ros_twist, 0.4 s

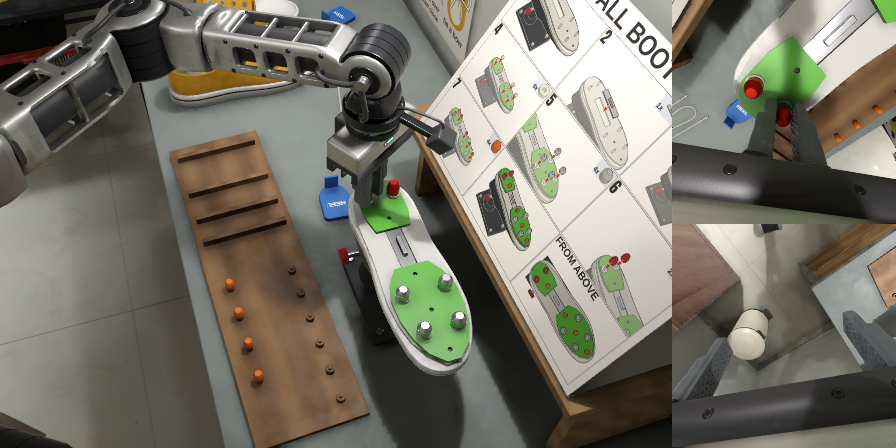R 321 -98 355, 0 0 -100, 0 100 0, 110. L 467 416 181, 0 0 -100, -57 -82 -1, 16. Base. Camera 474 -176 873, -5 61 -79, 100 9 0

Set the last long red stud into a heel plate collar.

right_twist: {linear: {x: 0.000, y: 0.000, z: 0.000}, angular: {x: 0.00, y: 0.00, z: 0.00}}
right_gripper: {position: 0.110}
left_twist: {linear: {x: -0.007, y: -0.003, z: 0.002}, angular: {x: 0.01, y: 0.01, z: -2.21}}
left_gripper: {position: 0.000}
cmd_vel: {linear: {x: 0.000, y: 0.000}, angular: {z: 0.000}}
